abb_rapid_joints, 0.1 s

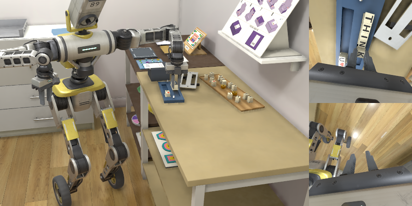R joints 113 77 -101 136 -74 101 -148, 270 -282 103, -12 -6 -99, 47 -88 0, 30. L joints 67 90 -65 122 -89 92 7, 326 383 50, -1 0 -100, 43 90 0, 19. Torso joints 298. Base. Camera 1723 -636 792, -76 48 -44, 53 85 1
T_ROB_R: MoveAbsJ [113.3,76.6,-100.7,136.2,-73.5,100.8,-148.2], vmax, fine, tool0;
T_ROB_R: g_MoveTo 29.9;
T_ROB_L: MoveAbsJ [66.5,89.5,-64.8,121.7,-89.1,91.8,6.6], vmax, fine, tool0;
T_ROB_L: g_MoveTo 18.9;
Set_torso [297.9];
Set_base [0.0,0.0,0.0];

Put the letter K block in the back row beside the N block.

T_ROB_L: MoveAbsJ [65.2,89.8,-65.9,121.9,-90.3,89.7,6.6], vmax, fine, tool0;
T_ROB_L: g_MoveTo 9.6;
